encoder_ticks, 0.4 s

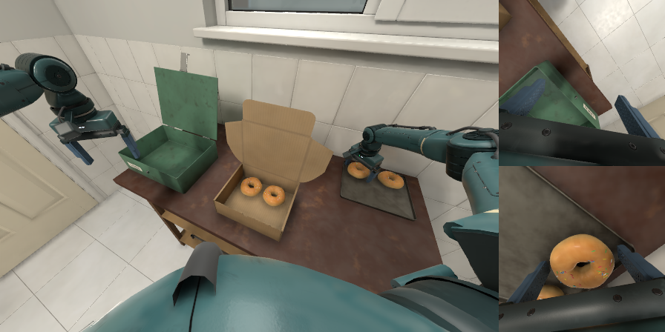R joints 78 56 -112 46 96 -59 71, 496 -601 19, 3 -20 -98, 98 20 -1, 106. L joints 94 46 -86 83 92 -97 37, 529 274 248, 0 0 -100, 0 100 0, 110. Torso joints 484. Base. Head -13 45. Camera 109 -18 554, 69 -16 -71, -22 -97 0
2941,2691,768,2574,3140,1379,2861,106,3121,2570,1069,2990,3096,941,2470,110,484,0,0,2048,1901,2559

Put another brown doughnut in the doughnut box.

2941,2691,769,2574,3139,1378,2860,77,3121,2570,1069,2990,3096,941,2470,110,484,0,0,2048,1902,2559
